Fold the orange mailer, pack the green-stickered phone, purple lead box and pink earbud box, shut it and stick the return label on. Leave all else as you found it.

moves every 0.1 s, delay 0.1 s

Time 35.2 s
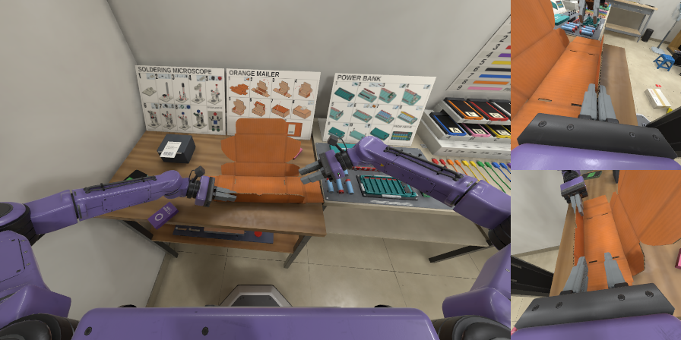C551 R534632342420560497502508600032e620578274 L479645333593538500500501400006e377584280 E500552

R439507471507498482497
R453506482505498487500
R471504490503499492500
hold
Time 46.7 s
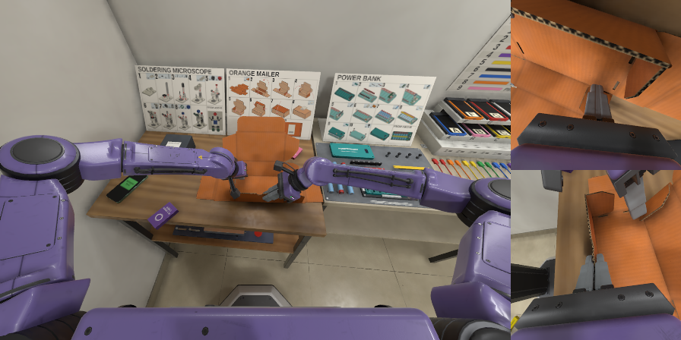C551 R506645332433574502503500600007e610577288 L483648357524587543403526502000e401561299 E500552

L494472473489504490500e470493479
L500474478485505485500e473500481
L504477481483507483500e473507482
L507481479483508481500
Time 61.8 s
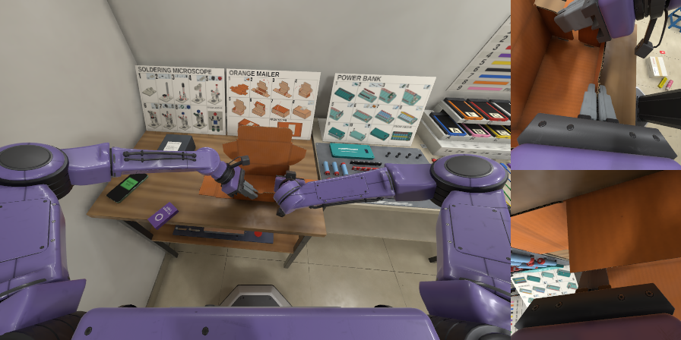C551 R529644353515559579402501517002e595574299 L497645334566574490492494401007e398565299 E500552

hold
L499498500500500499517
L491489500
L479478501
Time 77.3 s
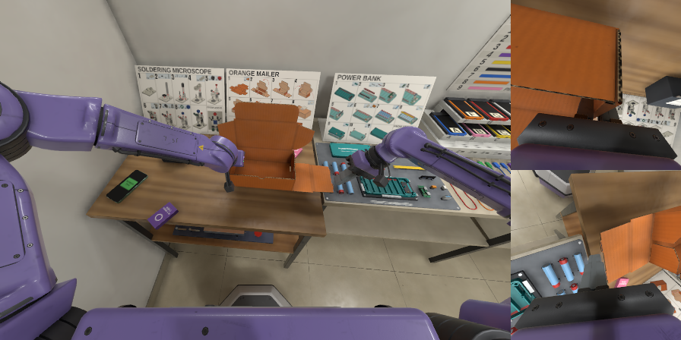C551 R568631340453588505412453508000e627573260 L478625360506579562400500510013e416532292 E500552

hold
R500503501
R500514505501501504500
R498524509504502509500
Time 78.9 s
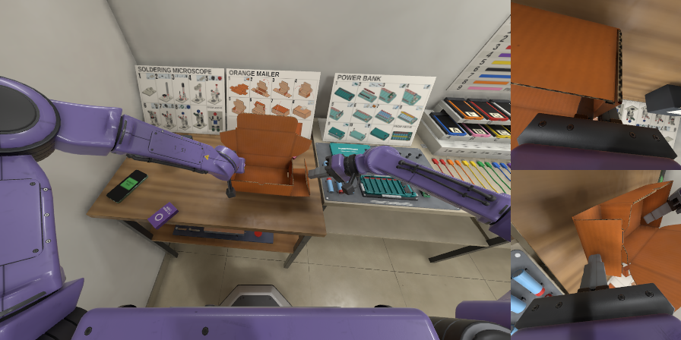C551 R545633349434569530430429507000e626576264 L478637361505579562400499509013e419538298 E500552

R464504505502503495500 L501540499
R463504505502502495500 L501533499
R472503504 L502521499
R484502502501501498500
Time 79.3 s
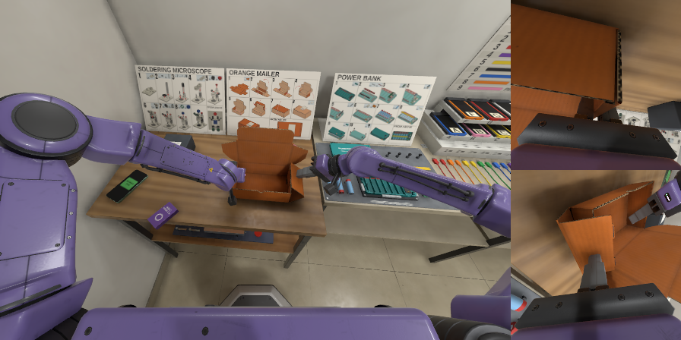C551 R534634350438571533426433507000e622574271 L478648360505579562400500509013e421546302 E500552

L501504499
hold
hold
hold
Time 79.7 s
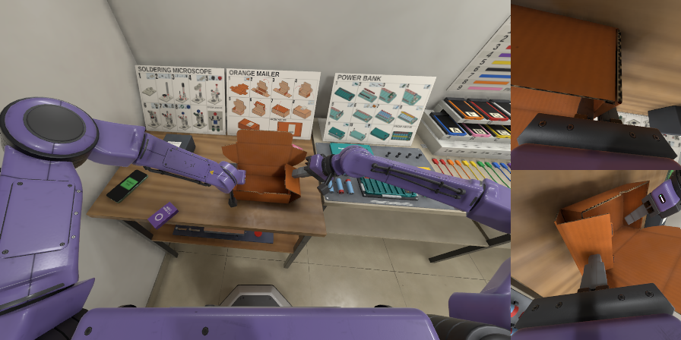C551 R532634350439572534426433507000e621573272 L478649360506579561400500509013e421546302 E500552

R505502500500500498500
R512503499501501497530
R518504499501501495500
R520504500502501495540
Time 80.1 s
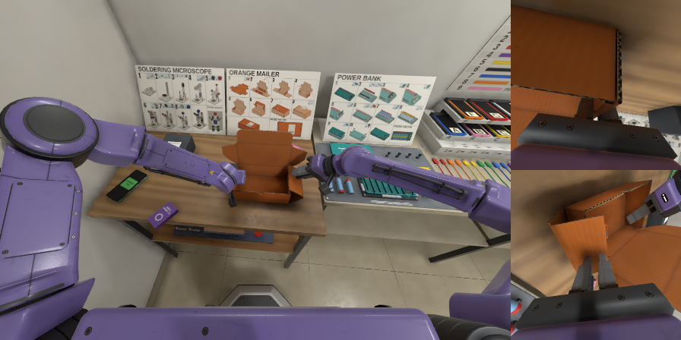C551 R534634350440573534425435507029e622573272 L478649360506579561400500509013e421546302 E500552

R517504500501501496530
R513504501501501497519
R505507501502502500500
R497509502503502504500
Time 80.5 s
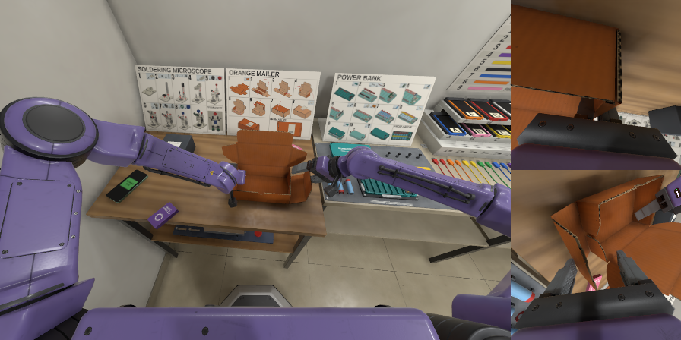C551 R540636350444574536422438507074e623573269 L478649360506579561400500509013e421546302 E500552

R489512502503502507500e499511501 Le499500500
R484512503504503508490
R482507503504503507500
R479502502504503504483
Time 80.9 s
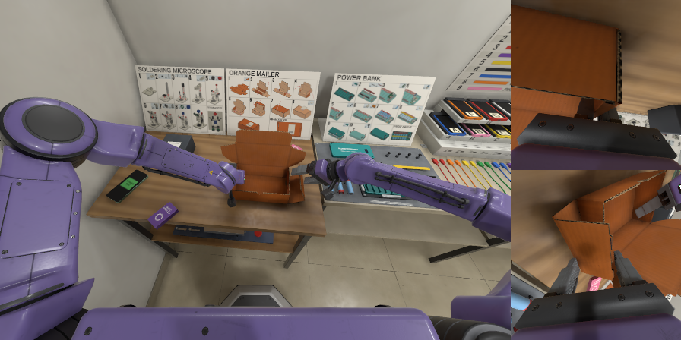C551 R537638352441570541426433507065e623576269 L477649361505579562400499509013e421547303 E500552

R475500503502502496500
R472502503501502488500
R468507505502503481500
R468513506503504478500
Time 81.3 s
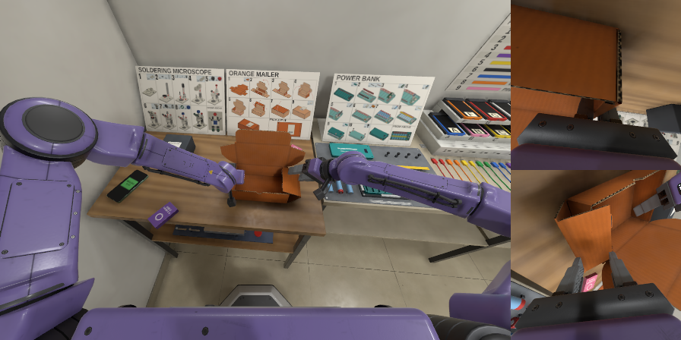C551 R533636353448573544421439507048e622574273 L477649361505579562400499509013e420547303 E500552

R474521506504504478500
R482527507504504478500
R491532507504503478500
R501503505499500500500 L501503504499500500500
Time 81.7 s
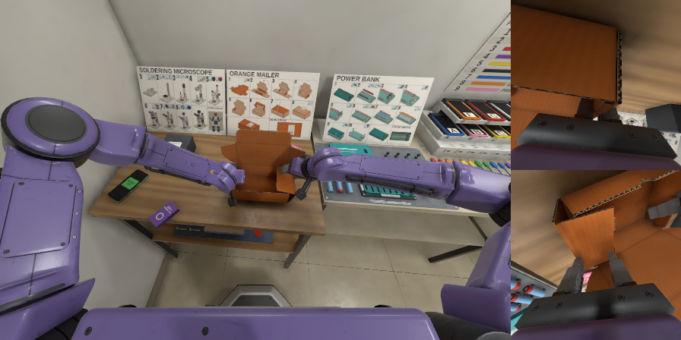C551 R528635354472581551407463508047e614568285 L477649362504579562400499508013e422547305 E500552

R501502505498499505500
hold
hold
hold
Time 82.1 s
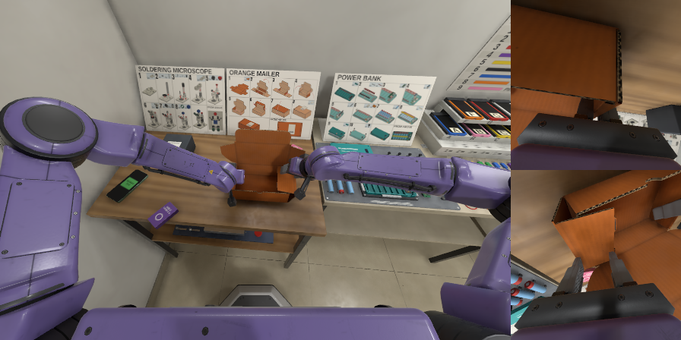C551 R528635353473582550407464508048e612566284 L477649361504579562400499508013e421546303 E500552

hold
R499504501 L501501501
hold
hold
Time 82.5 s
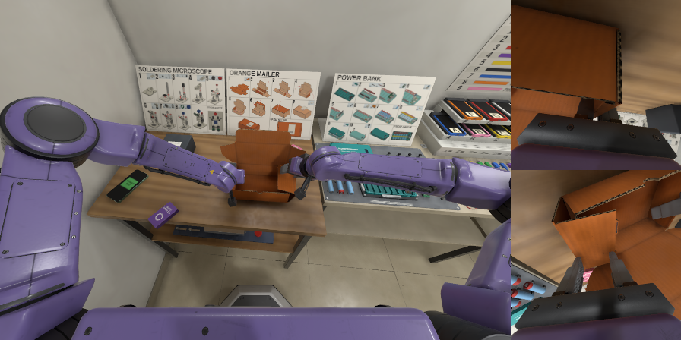C551 R528635353472582551407464508048e613566284 L477649361504579562400499508013e421546303 E500552

R500504501500500501491
R503504501499500497500
R506504501498499493507
R510503501497499489500e494495506 L501501500
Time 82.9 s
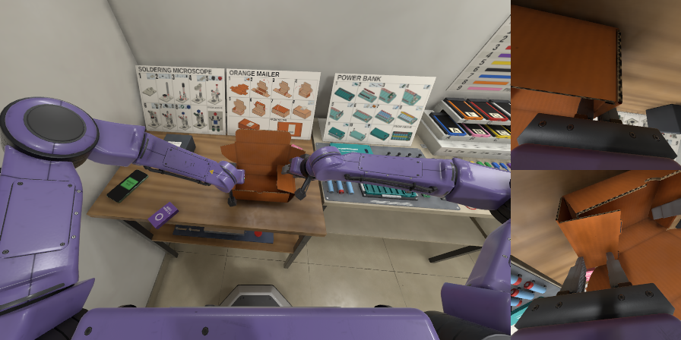C551 R529635353473582550407465508039e613566284 L477649361504579562400499508013e421546303 E500552

R511502501496498488521
R509501501497499493500 L500501500
R505502500498499500500
R503505500498499510500
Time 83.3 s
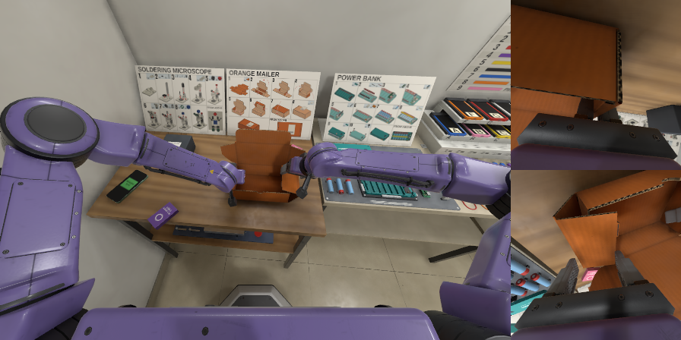C551 R532636353481586547404475507068e611565285 L477650361504579561400499508013e421546302 E500552

R502508500497498518505
R502510500496498523500
R501510500496497526500
R499509500497497526500
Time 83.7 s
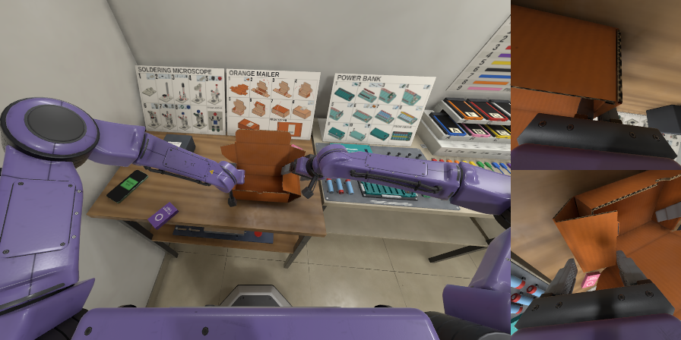C551 R532639353462582543411455507073e616569280 L477650361504579561400499508013e421547302 E500552

R498508501498497526500
R497507501499498524500
R498505502499499520500
R499504501500499513500
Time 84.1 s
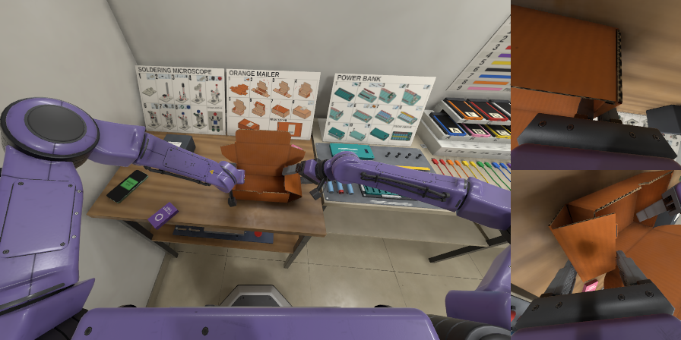C551 R531641353440570539425434506073e620575275 L477650361504579561400499508013e421547302 E500552

R500502501500500507500
hold
hold
hold
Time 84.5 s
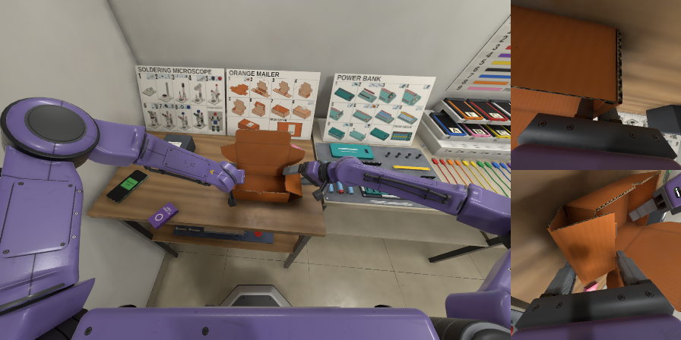C551 R531641353436566539430429505073e620577274 L477650361504579561400499508013e421547302 E500552

hold
R497498501
R495497501500500500510
R492495501
R491495501500500500519e497501504
R488492501500500499500
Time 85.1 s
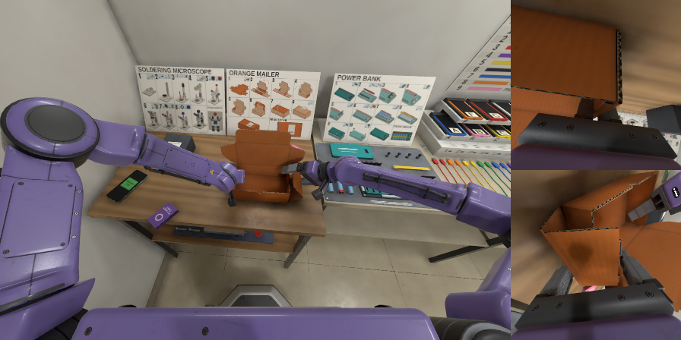C551 R530640353436566539430429506093e620576275 L477650361504579561400499508013e421547302 E500552

R486490501500500498500
R483490502501501496500
R482492503502502494500
R483494503502502494500
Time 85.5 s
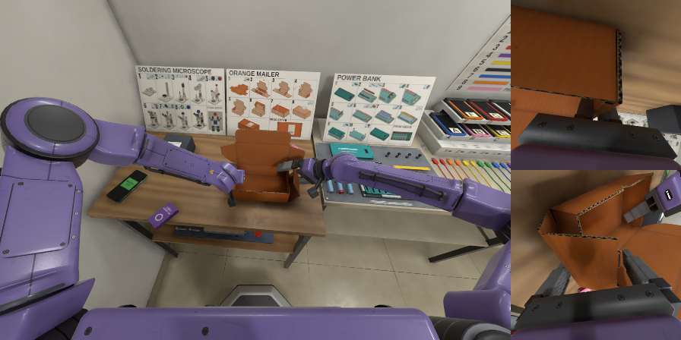C551 R526638354438568540428431506094e618574278 L477650361504579561400499508013e421547302 E500552

R486496503502502494500
hold
hold
hold
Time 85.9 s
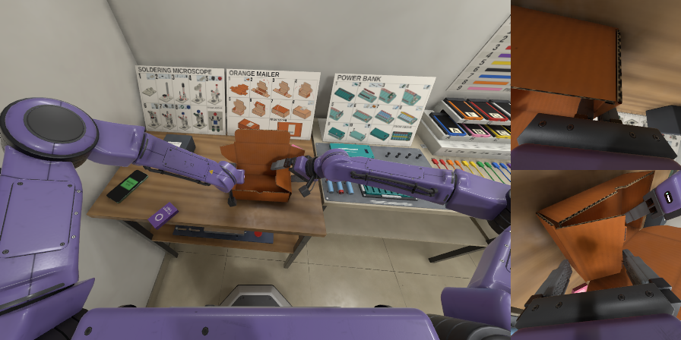C551 R522637354443571542424435506094e615572281 L477650361504579561400500508013e421547302 E500552

R499500500
hold
hold
R501498499500499508500
R503496499500499516500
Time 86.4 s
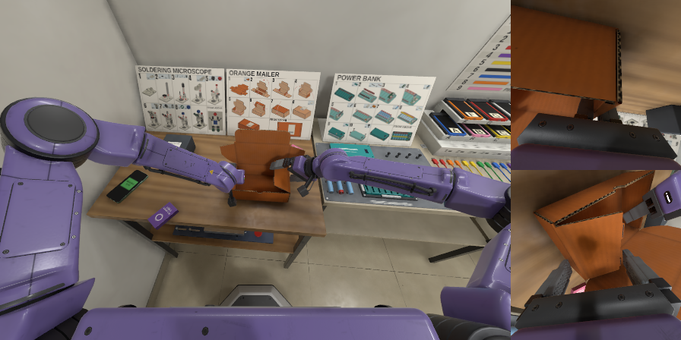C551 R522637355444571542424436506094e615572281 L477650361504579561400499508013e421547302 E500552

R505494498500499523500
R507493499501499524500
R507495500501500518500
R506499501501500511491
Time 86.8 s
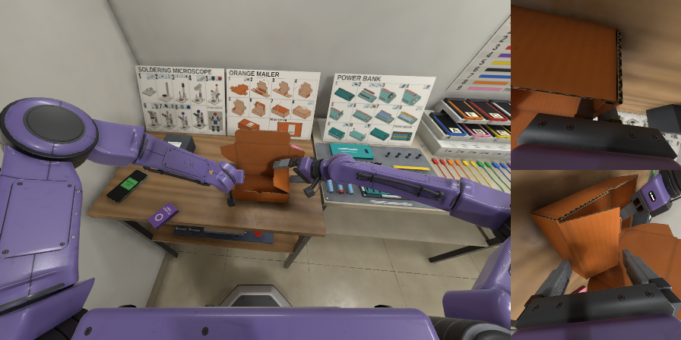C551 R523635354429557541439421505094e620579275 L476650361505579561400499509013e421546302 E500552

R505503501
R503505500500500502491
R503507500
R501506500500500498491
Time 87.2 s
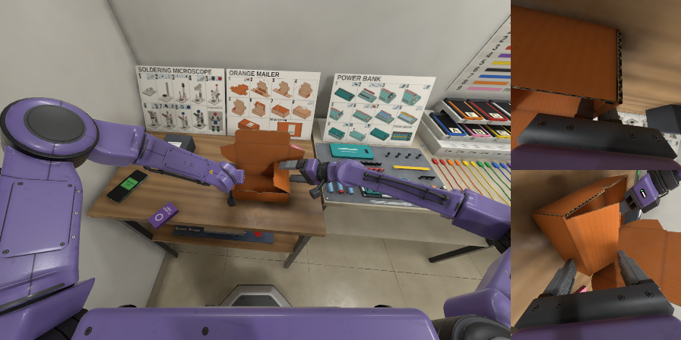C551 R525636354426552542444417504076e621581273 L477650361504579561400499508013e421547302 E500552

R500507500500501491500
R497507500500501484487e491476517
R495507501501503478500e487470521
R493505502501503477500
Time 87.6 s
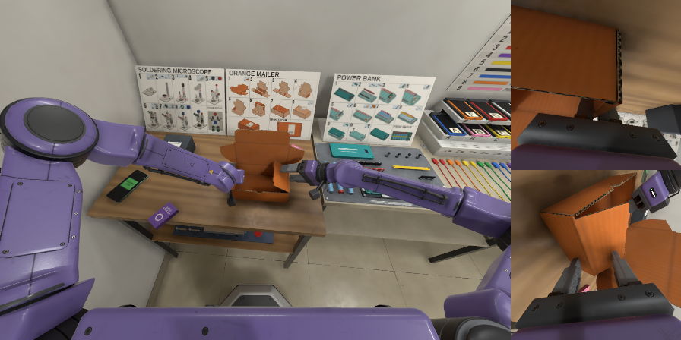C551 R526638354432560542436423505055e619575276 L476650361504579561400499508013e420547302 E500552

R494504503502503482500
hold
hold
R498501502
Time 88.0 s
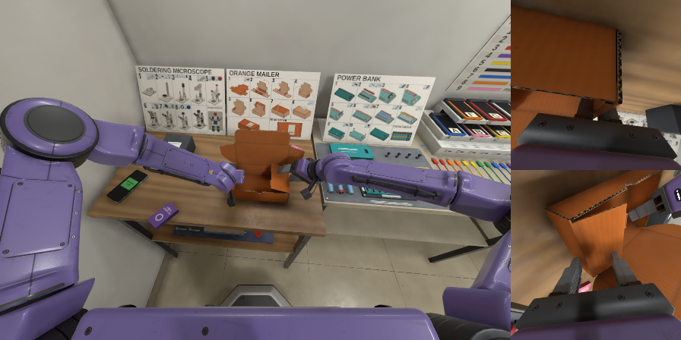C551 R525639354446571545422437506055e616571280 L476650361504579562400499508013e421547303 E500552

hold
hold
R498503501501501493500
R498505502502502485500
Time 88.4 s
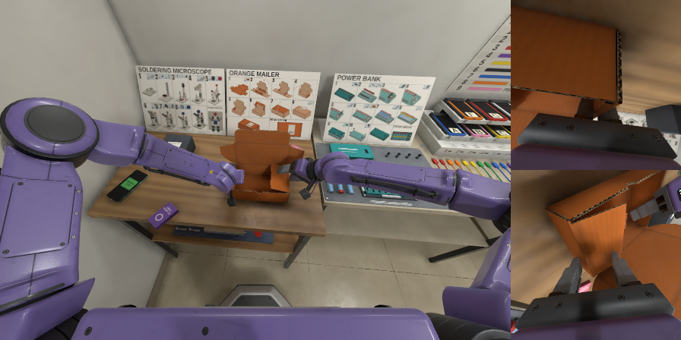C551 R525639354447572545421438506055e616571281 L476650361504579562400499508013e421547303 E500552

R498509503503503478500
R499512504504504475491
R500513504506504475500
R502513504506504474486
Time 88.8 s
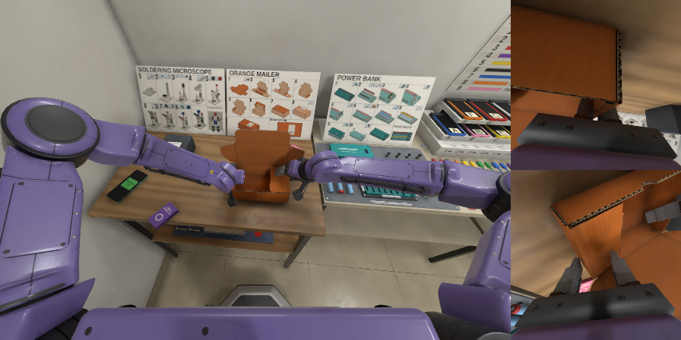C551 R525642355468581549409460507046e609567287 L476650361504579562400499507013e421547303 E500552

R502512504507503474500
R502511504506502474490e467493525
R504509504506501474500
R504508504506501475492
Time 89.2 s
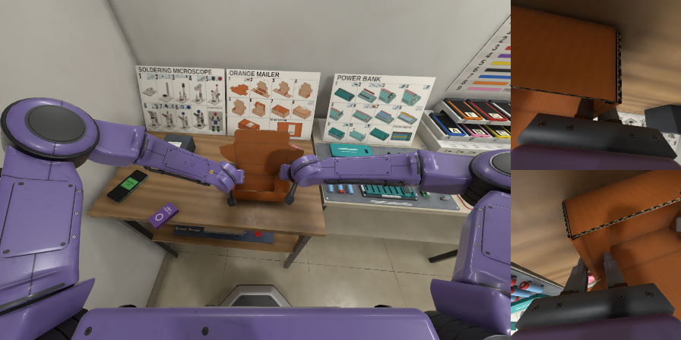C551 R526644356493583555401486507031e600564295 L476650361504579562400499507013e421547303 E500552

R507507504506500474500
R508506505506500475492
R507505504504500481500
R507505504503501487490
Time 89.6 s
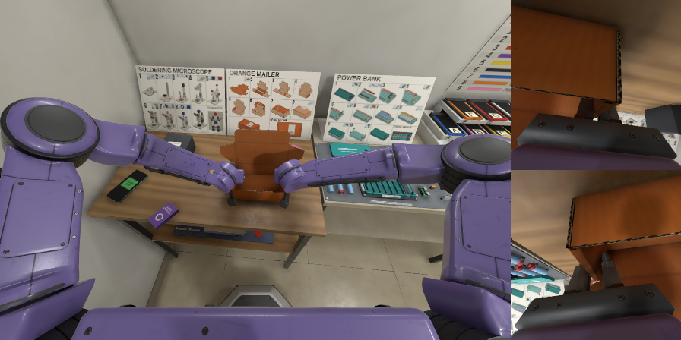C551 R527645356512579560401510506026e591561300 L477650362504579562400499507013e422547303 E500552

R507505504501502492490
R507505504500502494490
R506505504500503498490
R505504503500503502500
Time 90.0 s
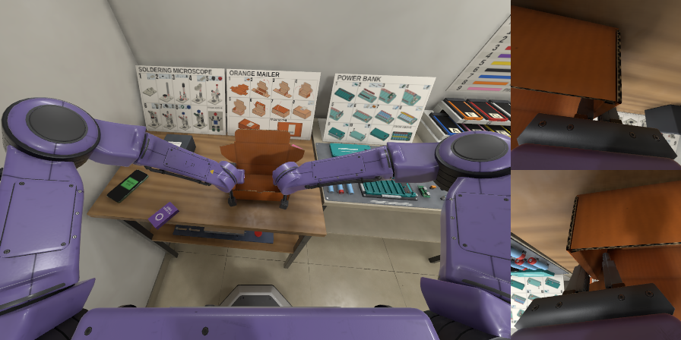C551 R528645356512578561401512505026e590560300 L477650362503579561400499507013e422547303 E500552

R504504503500503506500
R503504503501503509490e514507494
R503504503501503509490e514509494
R503504503501502507490
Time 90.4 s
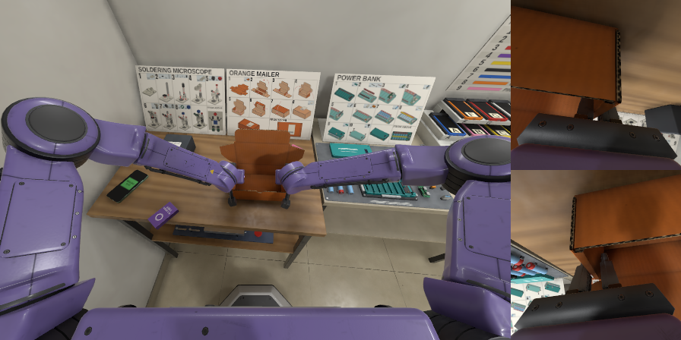C551 R528645357504579561400501506018e595562298 L476650362503579561400499507013e421547303 E500552

R502504503500502503491
R501504503500502500492
R501504503500502499493
R501504503500502498493
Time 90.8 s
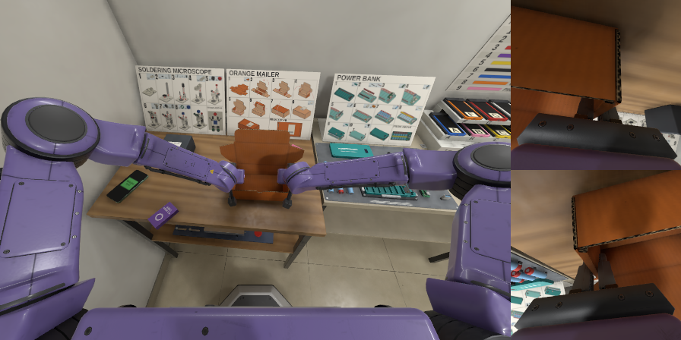C551 R528645357501579562400496506014e597563297 L476650362503579561400499507013e421547303 E500552

R501504503500502498493
hold
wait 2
R501504503500501498507
hold
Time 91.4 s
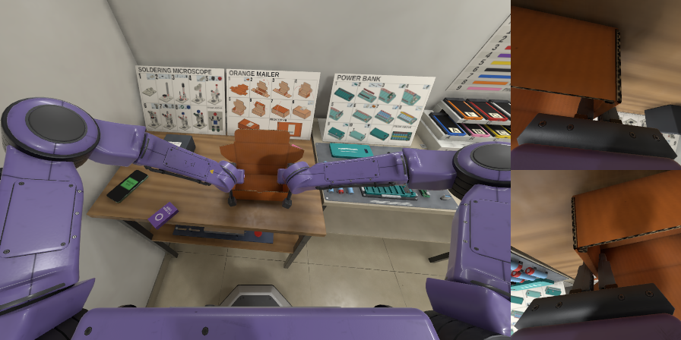C551 R528645356501579561400497507014e597563297 L476650362503579561400499507013e421547303 E500552

R500508503
R499516504
R498523505
R498528505500500498500
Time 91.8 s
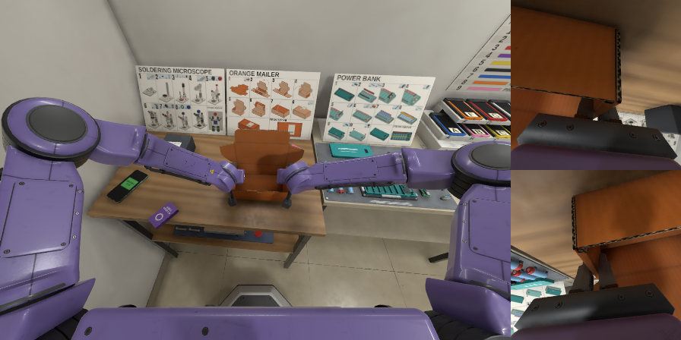C551 R528646357502579562400497507016e596564298 L476650362503579561400499507013e421547303 E500552

R498529504500500496500
R500527503499501493500
R500522503500501492500
R501519502500501492500
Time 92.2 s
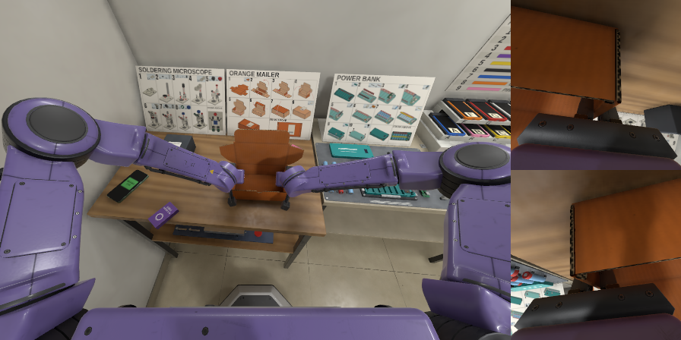C551 R528651358505578562400501506017e594565300 L476650362503579561400499507013e421547303 E500552

R501516502501501492510
R501516502501502492500
R501515502501502493500
hold
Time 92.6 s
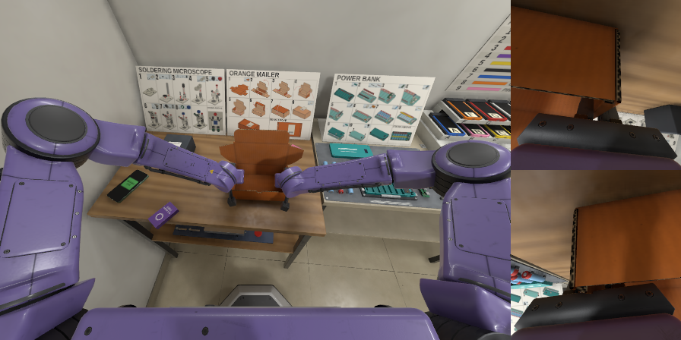C551 R528652358508579561400506505027e592565301 L476650362503579561400499507013e421547303 E500552

R500511503
R500509503503503499491
R499505504503503502500
R499501504503503505500
